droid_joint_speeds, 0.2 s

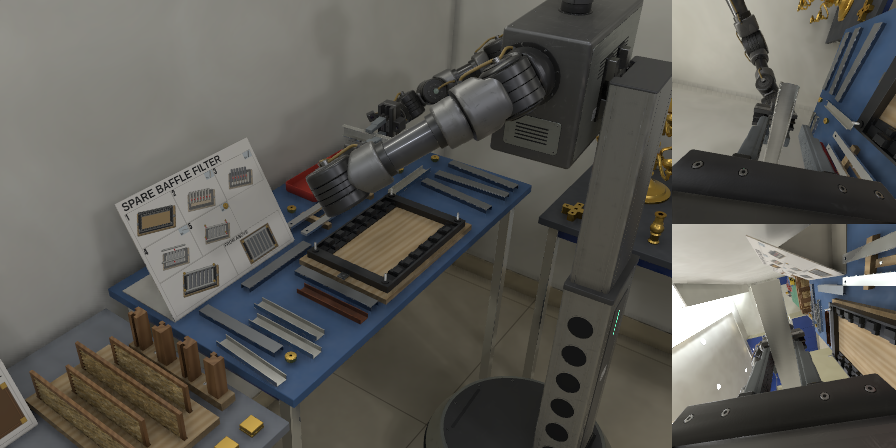R joints 56 30 -89 78 -5 40 -37, 544 -3 1079, 0 100 -5, 0 -5 -100, 29. L joints 53 41 -91 91 -2 38 141, 489 60 1078, 0 -100 -5, 0 5 -100, 44. Torso joints 928. Base. Camera -398 1517 1949, 48 -69 -54, -82 -57 -1

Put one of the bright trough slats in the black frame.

[-0.03, -0.02, 0.02, -0.05, 0.04, 0.08, 0.01, 1.00, -0.03, -0.17, 0.03, -0.04, 0.01, -0.08, 0.00, 0.60, -0.002, 0.000, 0.000, 0.00]
